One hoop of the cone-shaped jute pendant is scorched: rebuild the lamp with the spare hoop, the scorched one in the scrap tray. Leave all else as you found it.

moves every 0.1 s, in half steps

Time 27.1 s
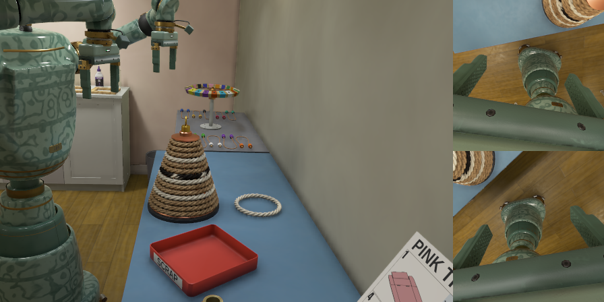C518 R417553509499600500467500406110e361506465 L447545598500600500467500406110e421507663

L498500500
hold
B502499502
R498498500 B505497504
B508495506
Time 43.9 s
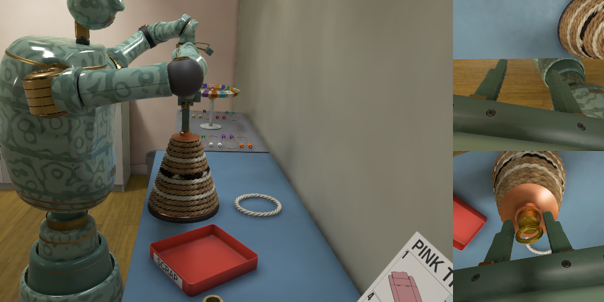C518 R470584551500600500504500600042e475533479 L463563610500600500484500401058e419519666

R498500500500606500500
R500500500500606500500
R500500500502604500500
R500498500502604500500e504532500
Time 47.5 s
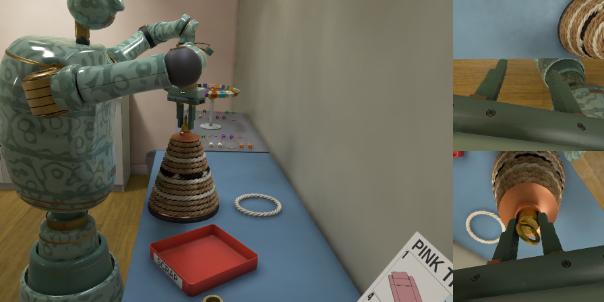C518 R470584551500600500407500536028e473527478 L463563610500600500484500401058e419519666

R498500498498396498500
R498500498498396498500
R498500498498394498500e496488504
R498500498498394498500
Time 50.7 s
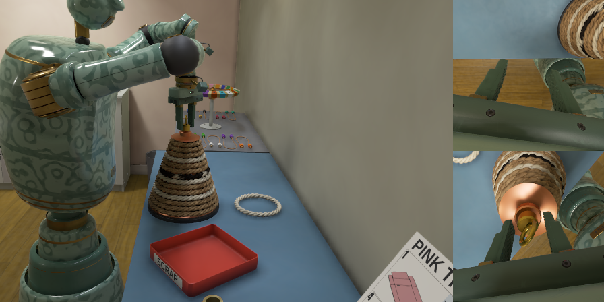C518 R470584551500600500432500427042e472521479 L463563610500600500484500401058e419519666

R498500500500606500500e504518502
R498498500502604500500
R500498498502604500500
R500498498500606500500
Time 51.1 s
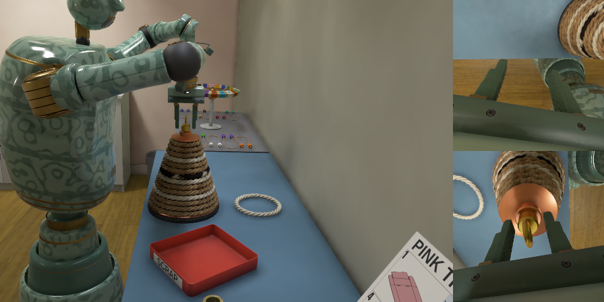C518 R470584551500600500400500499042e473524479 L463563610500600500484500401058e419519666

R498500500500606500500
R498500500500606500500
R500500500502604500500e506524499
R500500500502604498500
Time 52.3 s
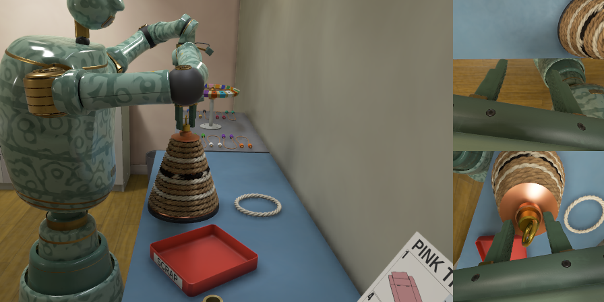C518 R470584551500600500575500566042e475538479 L463563610500600500484500401058e419519666

R498498500500606500500
R500498500502604500500e503532506
R500500500502606500500
R500500498500604500500
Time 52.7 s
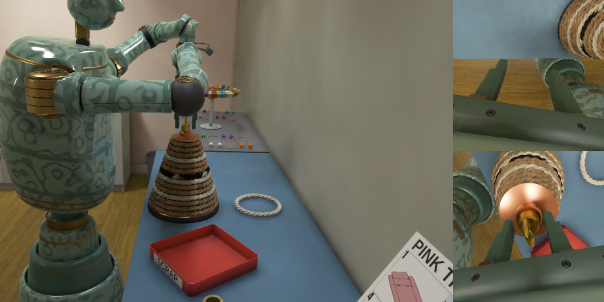C518 R470584551500600501600500491042e476544480 L463563610500600500484500401058e419519666

R500498500500594500500
R498500500502580500500
R498500500502550500500
R500500500500518500500
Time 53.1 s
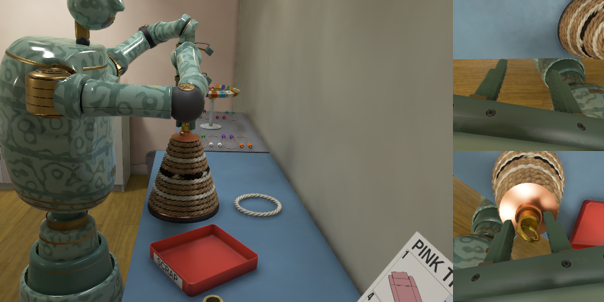C518 R470584551500600501583500445042e476549481 L463563610500600500484500401058e419519666

hold
R498498500500498500475
hold
hold
hold
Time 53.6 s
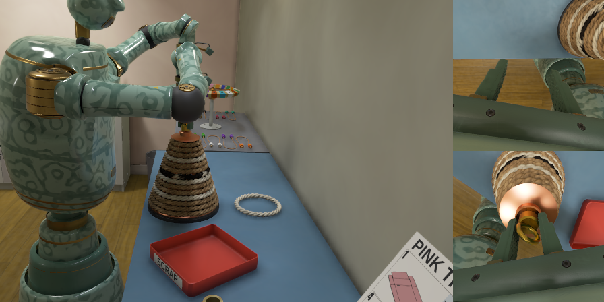C518 R470584551500600501583500445028e476549482 L463563610500600500484500401058e419519666

R498498498500496500500
R498498498500470500500
R498498498498438500500
R498498498498414500500
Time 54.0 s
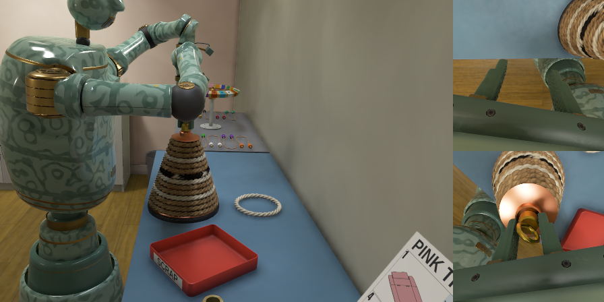C518 R470584551500600501594500466028e476547481 L463563610500600500484500401058e419519666

R498498498498400500500e500478496
R498498498498396498500
R498498498498394498500
R498498498498394500500
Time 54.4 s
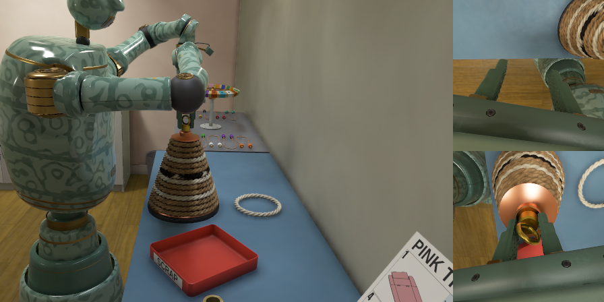C518 R470584551500600501590500543028e476542480 L463563610500600500484500401058e419519666

R498498498498394500500
R498498498498396498500
R498498498498396498500
R498498498498394500500
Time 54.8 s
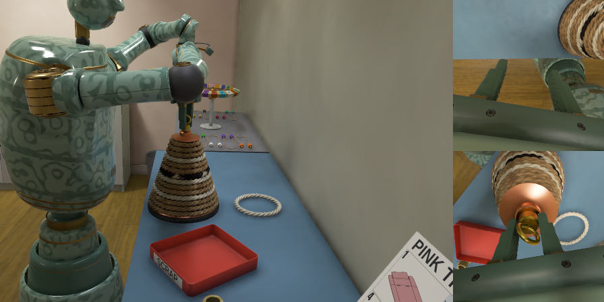C518 R470583551500600500531500595028e475535479 L463563610500600500484500401058e419519666

R498498498498394500500e496478502
R498498498498394498500
R498496498498394498500
R498496498498396500500
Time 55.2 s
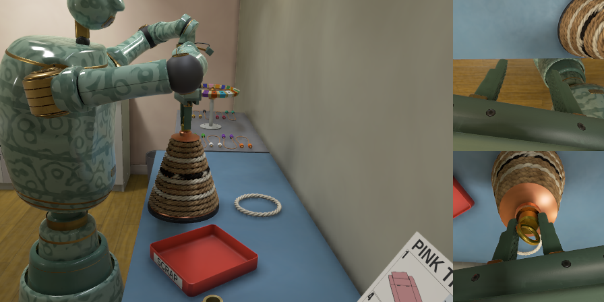C518 R470583551500600500452500588028e474530479 L463563610500600500484500401058e419519666

R498496498498396500500
R498496498498394498500
R498496498498394498500e496486502
R498496498498394498500
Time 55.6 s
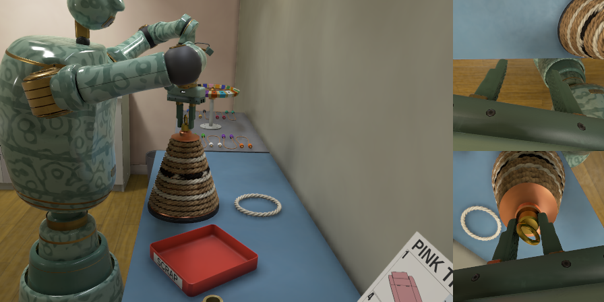C518 R470583551500600500407500536028e473526479 L463563610500600500484500401058e419519666

R498496498498396498500
R498496498500394498500
R498496500500394500500
R498496500498394500500
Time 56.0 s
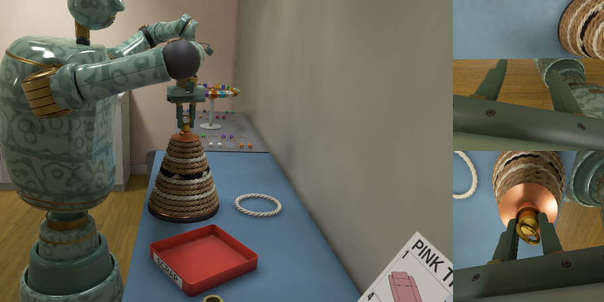C518 R470583551500600500414500448028e472523479 L463563610500600500484500401058e419519666

R498496500500394498500
R498496498500394498500
R498496498500396500500
R498496500500396500500
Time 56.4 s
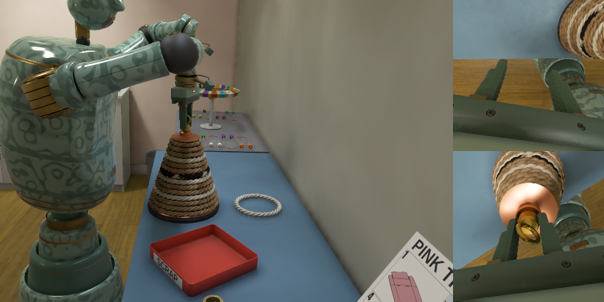C518 R470583551500600500479500402028e471519479 L463563610500600500484500401058e419519666

R498494500500394500500
R498494498500394498500
R498494498500396498500
R498494498498406500500
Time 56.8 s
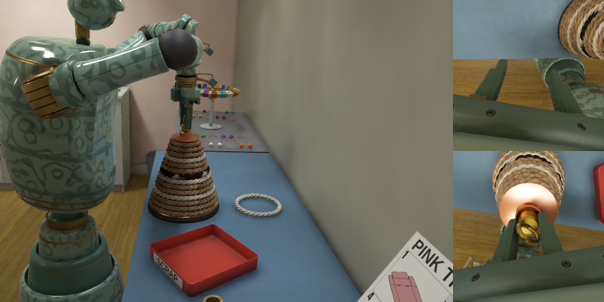C518 R470583551500600501556501417028e470517479 L463563610500600500484500401058e419519666

R498494498498420500500
R498494498500450500500
R498494498500482500500
hold
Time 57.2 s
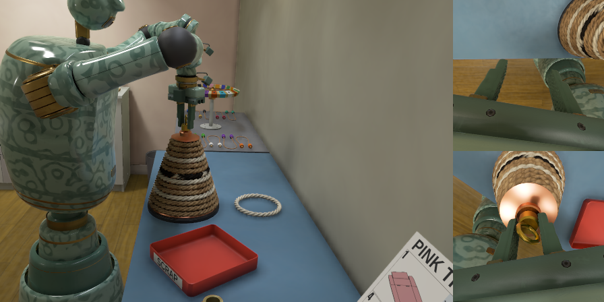C518 R470583551500600501583501445028e470516479 L463563610500600500484500401058e419519666

hold
R498498498500500500500
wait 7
R498498498500500500514
hold
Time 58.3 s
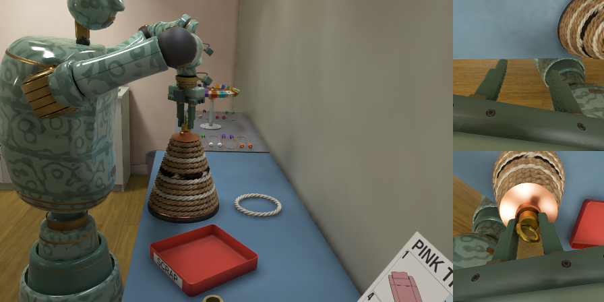C518 R470583551500600501584501445041e470516479 L463563610500600500484500401058e419519666

hold
R500500500
R500500500500506500500
R498498500500534500500
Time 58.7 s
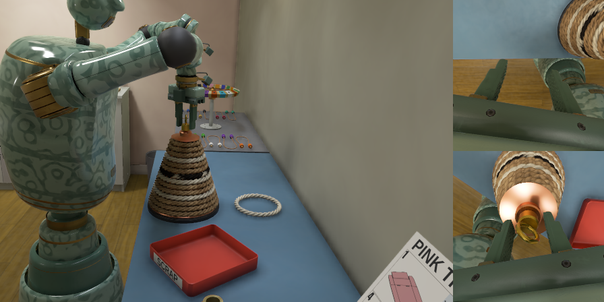C518 R470583551500600501583501444042e470516479 L463563610500600500484500401058e419519666

R498496500500566500500
R498496500500588500500
R498498500500600500500
R500500500500604500500
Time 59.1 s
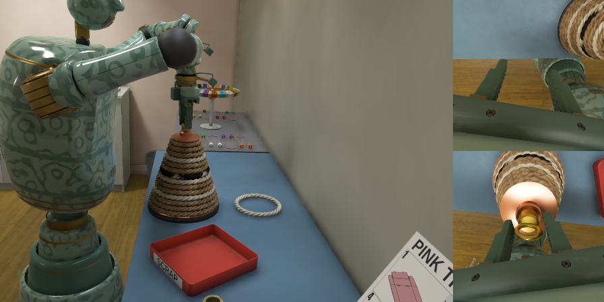C518 R470582551500600500534500406042e470517479 L463563610500600500484500401058e419519666

R500500500500606500500
R498500498500606500500
R498500498502604500500
R500500500502606498500
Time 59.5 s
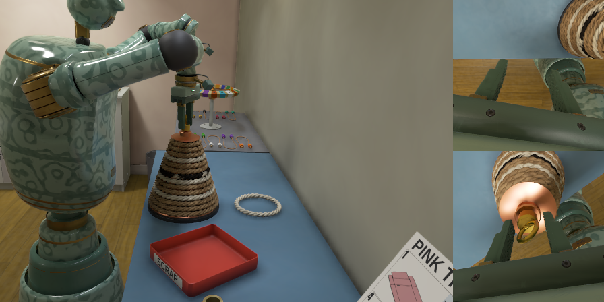C518 R470583551500600500455500411042e471519479 L463563610500600500484500401058e419519666

R500500500500606500500e506516499
R498500500500604500500
R500500500502604500500
R498498500502606500500
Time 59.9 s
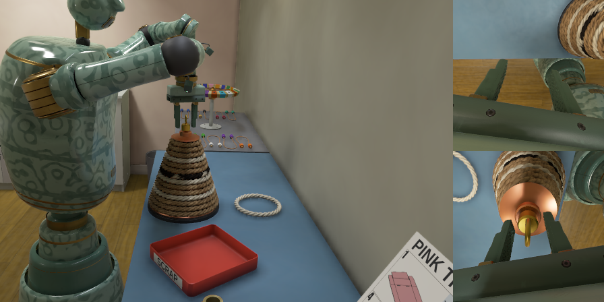C518 R470583551500600499408500461042e472522479 L463563610500600500484500401058e419519666

R498498498500606500500
R498500498500606500500
R500500500500606500500
R500500500500606500500
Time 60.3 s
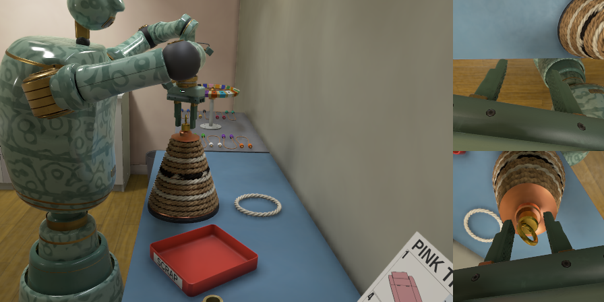C518 R470583551500600500408500540042e473524479 L463563610500600500484500401058e419519666

R500500500500606498500e506522499
R500500500502604498500
R498500500502604500500
R498500500500606500500
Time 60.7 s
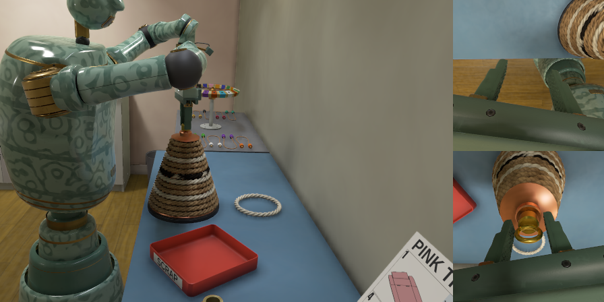C518 R470583551500600500466500594042e474529478 L463563610500600500484500401058e419519666

R500500500500606500500
R498498500502606500500
R498500498502606500500
R500500498500604500500
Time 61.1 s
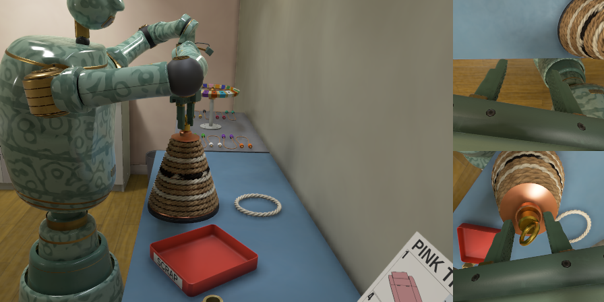C518 R470583551500600500554500584042e475533478 L463563610500600500484500401058e419519666

R500500500500604500500
R498500502500604500500e504530504
R498500500502604500500
R500500500502606500500
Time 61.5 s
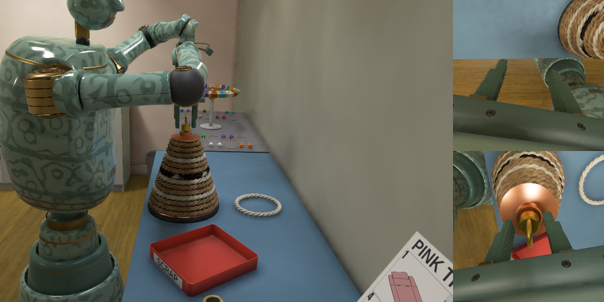C518 R470583551500600501598500519042e476539479 L463563610500600500484500401058e419519666

R500498500500604500500
R498500500500594500500
R498500500502578500500e501552510
R500500498502546500500
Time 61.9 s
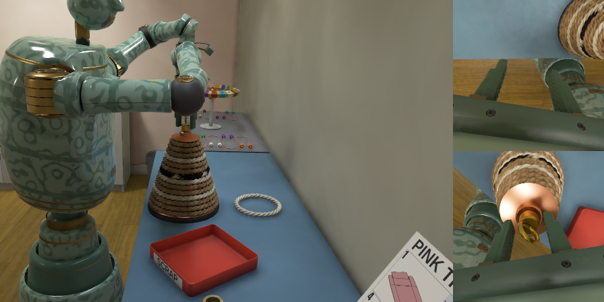C518 R470583551501600501587500450042e476547481 L463563610500600500484500401058e419519666

hold
hold
R498500500498500500475
hold
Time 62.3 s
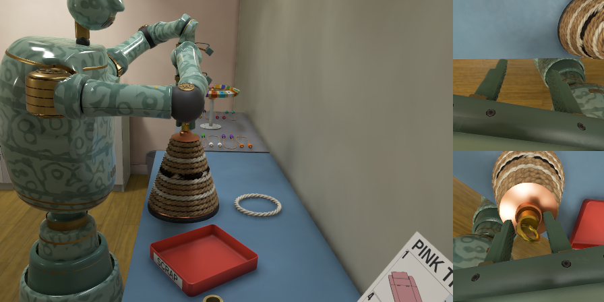C518 R470583551500600500583500444030e476549482 L463563610500600500484500401058e419519666

hold
hold
R498498500500494500500
R498498500500466500500
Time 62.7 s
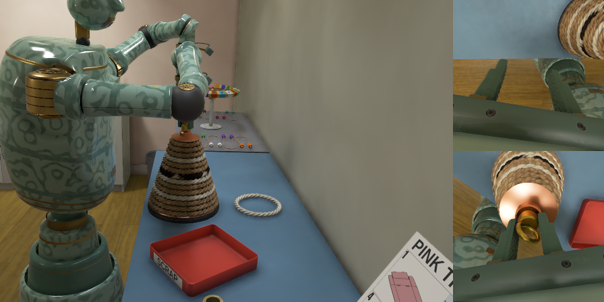C518 R470583551500600500584500446028e476548482 L463563610500600500484500401058e419519666

R498498500500434500500
R498498500500412500500
R498498500498400500500e499478494
R498498500498396500500
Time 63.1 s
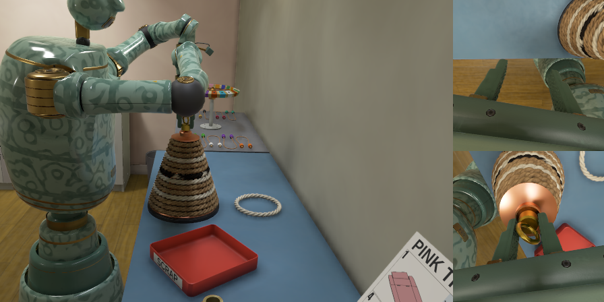C518 R470583551500600501600500506028e476544480 L463563610500600500484500401058e419519666

R498498500498394500500
R498498500498394500500
R498498500498394500500
R498498498498394500500
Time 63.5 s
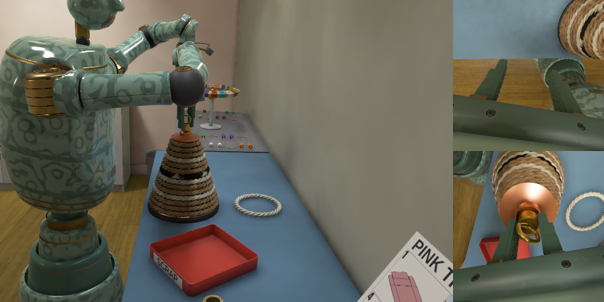C518 R470583551499600500572500569028e475538479 L463563610500600500484500401058e419519666

R498498498498396500500
R498496498498396500500e496478502
R498496498498394498500
R498496498498394498500
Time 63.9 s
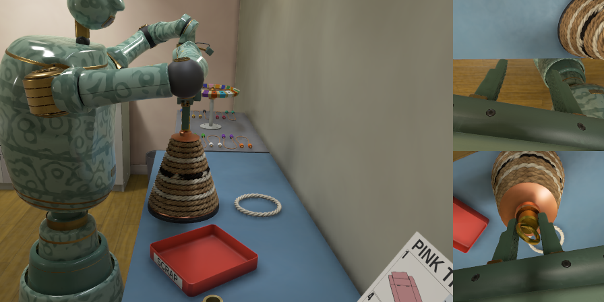C518 R470583551499600500499500600028e475533479 L463563610500600500484500401058e419519666

R498496498498396500500
R498496498498396500500
R498496498498394498500
R498496498498394498500
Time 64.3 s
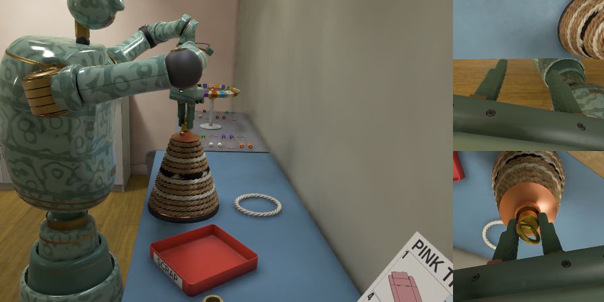C518 R470583551499600500420500561028e473527479 L463563610500600500484500401058e419519666

R498496498498396498500e496484500
R498496498498394498500
R498496498498394498500
R498496498500396498500
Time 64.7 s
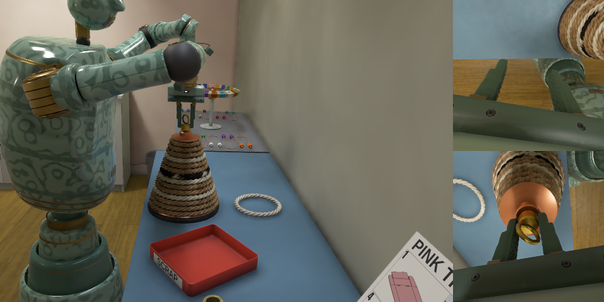C518 R470583551500600500401500484028e473524479 L463563610500600500484500401058e419519666

R498496498500396498500
R498496498498394498500
R498496498498394500500
R498496498500394500500
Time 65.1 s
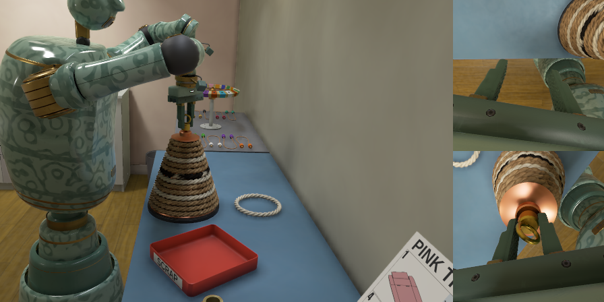C518 R470583551500600500444500417028e471520479 L463563610500600500484500401058e419519666

R498494498500396500500
R498494498500396500500
R498494500500394500500e498494498
R498494500500394498500
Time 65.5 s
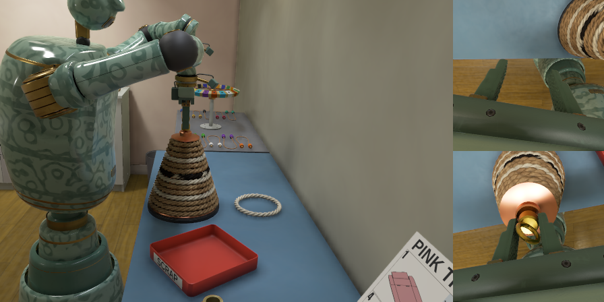C518 R470583551500600500511500401028e471518479 L463563610500600500484500401058e419519666

R498494500500396498500
R498494500498406500500
R498494500498422500500
R498494498500454500500
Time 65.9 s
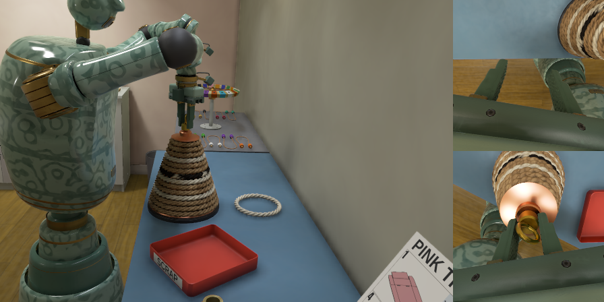C518 R470583551500600500580500439028e470517479 L463563610500600500484500401058e419519666

hold
R498494500500498500500
hold
R498498500
hold
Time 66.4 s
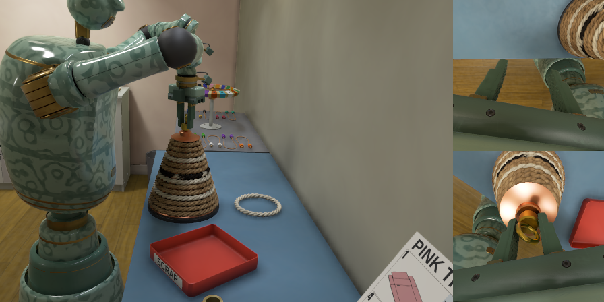C518 R470583551500600501583501445028e470517479 L463563610500600500484500401058e419519666

hold
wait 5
R498498500500500500514
hold
hold
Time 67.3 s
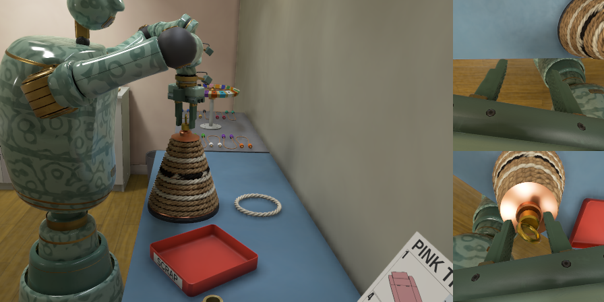C518 R470583551500600501583501445042e470517479 L463563610500600500484500401058e419519666

R500498498500520500500
R500496498500554500500
R498496500500580500500
R498498500500596498500
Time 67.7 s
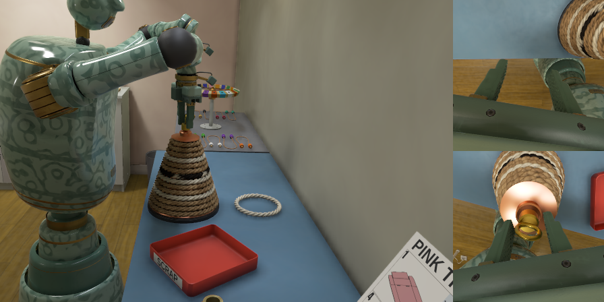C518 R470582551500600500558500419042e470517479 L463563610500600500484500401058e419519666

R500500500500604498500
R500500500502606500500
R498500498502606500500
R498500498502606500500
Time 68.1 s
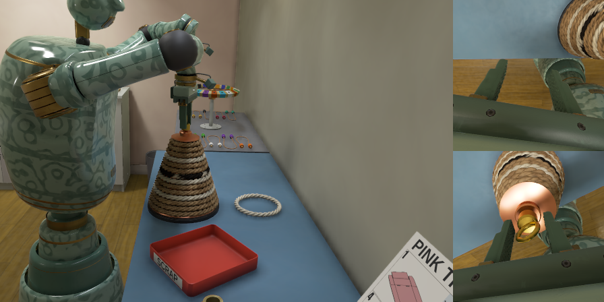C518 R470582551501600500482500402042e471518479 L463563610500600500484500401058e419519666

R500500500502604500500
R500500500500604500500e506516499
R500500500500606500500
R498500500502606500500
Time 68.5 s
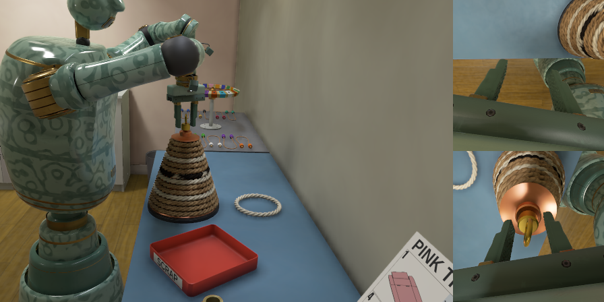C518 R470582551500600499416500445042e472521479 L463563610500600500484500401058e419519666

R498498500502606500500
R498500498500604500500
R500500500500604500500
R500500500502606500500
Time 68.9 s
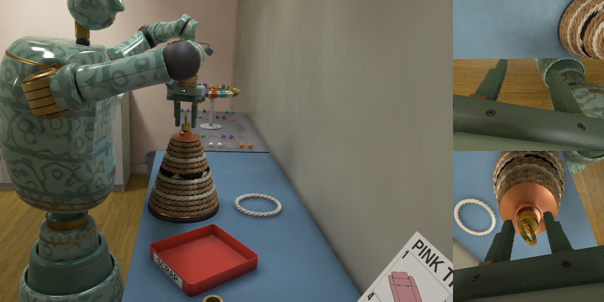C518 R470582551500600499405500533042e472524479 L463563610500600500484500401058e419519666

R498500500502606500500
R498498500500606500500e506522499
R500498498500606500500
R500500500500604500500
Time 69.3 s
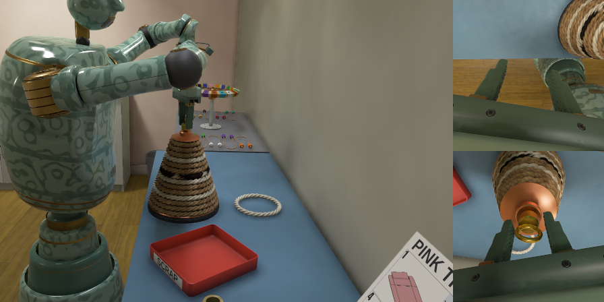C518 R470582551499600500459500591042e474528478 L463563610500600500484500401058e419519666

R498500500500604500500
R498500500500606500500
R498500500500606500500
R500500500500604500500
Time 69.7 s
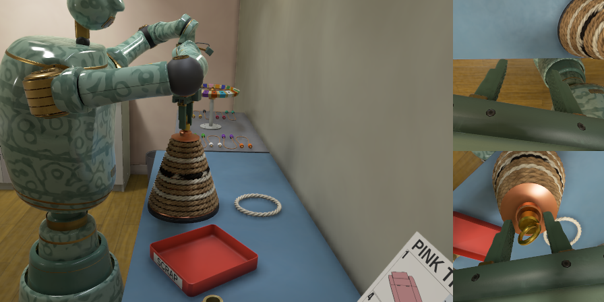C518 R470583551499600500538500593042e475532479 L463563610500600500484500401058e419519666

R500500500502604500500e504530504
R498500498502606500500
R498500498500606500500
R500500500500604500500
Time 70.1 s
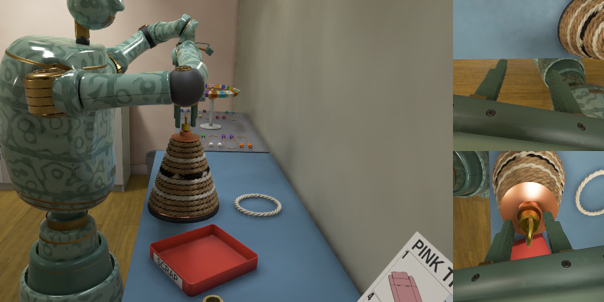C518 R470583551499600500593500537042e475538479 L463563610500600500484500401058e419519666

R500500502500604500500
R498500500500606500500
R498500500502598500500
R500500500502586500500e501536508
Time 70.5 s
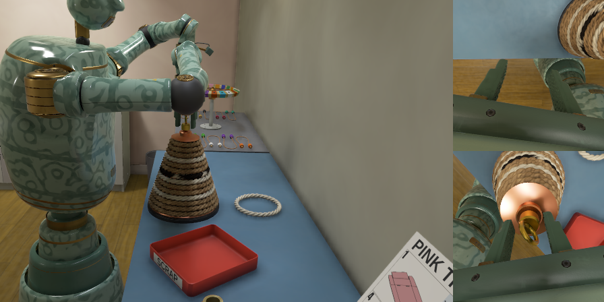C518 R470583551500600501592500462042e476544480 L463563610500600500484500401058e419519666

R500498498500560500500e499540512
R500500498500526500500
R498500500
R498498500500498500476
